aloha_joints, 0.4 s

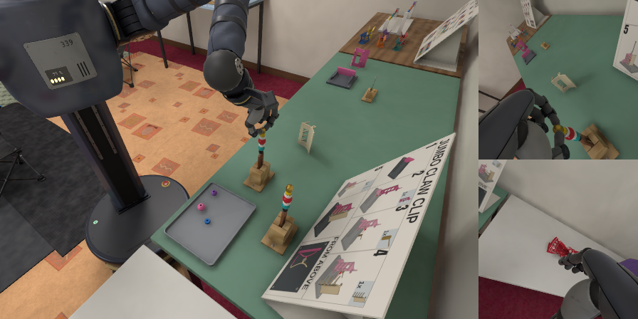R joints 114 67 -76 114 -94 94 -133, 477 -294 384, 0 0 -100, 100 0 0, 96, tips 15 -12 123, 21 106 124, 4 106 125, -13 107 122, -28 104 102. L joints 120 33 -132 93 93 -96 143, 545 309 180, -1 0 -100, 7 -100 0, 2, tips 18 -34 106, 18 -59 108, 6 -44 66, -10 -40 59, -21 -40 54. Torso joints 634. Base. Camera 903 -51 584, -56 44 -70, 63 77 -1
[2.096, 0.584, -2.306, 1.622, 1.615, -1.674, 2.489, 0.02, 0.018, -0.034, 0.106, 0.018, -0.059, 0.108, 0.006, -0.044, 0.066, -0.010, -0.040, 0.059, -0.021, -0.040, 0.054, 1.998, 1.161, -1.328, 1.986, -1.632, 1.644, -2.329, 1.00, 0.015, -0.012, 0.123, 0.021, 0.106, 0.124, 0.004, 0.106, 0.125, -0.013, 0.107, 0.122, -0.028, 0.104, 0.102, 0.634, 0.000, 0.000, 0.000]

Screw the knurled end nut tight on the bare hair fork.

[2.065, 0.909, -2.155, 1.950, 1.136, -1.430, 1.834, 0.00, 0.018, -0.040, 0.103, 0.019, -0.052, 0.105, 0.006, -0.045, 0.063, -0.010, -0.041, 0.057, -0.021, -0.041, 0.052, 1.996, 1.162, -1.329, 1.989, -1.634, 1.642, -2.328, 1.00, 0.015, -0.012, 0.123, 0.021, 0.106, 0.124, 0.004, 0.106, 0.125, -0.013, 0.107, 0.122, -0.028, 0.104, 0.102, 0.635, 0.000, 0.000, 0.000]
